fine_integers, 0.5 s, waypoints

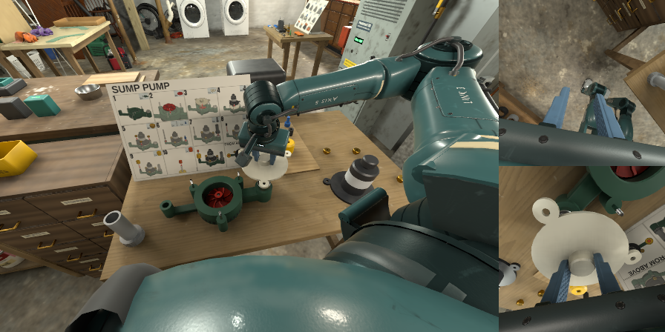R 394 -268 124, 20 -23 -95, 76 65 0, 35. L 340 391 265, 0 0 -100, 29 -96 0, 36. Base. Head -31 47. Camera 98 -41 487, 59 -35 -73, -51 -86 0
39350,-26829,12411,11930,25864,-1855,3478,33950,39132,26535,-31077,-4559,72,3611,0,0,0,-5395,8167

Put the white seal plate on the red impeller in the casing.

39942,-12234,12414,8344,27113,-1212,33,33919,39137,26487,-31084,-4558,77,3611,-19,-20,-1,-5389,8167
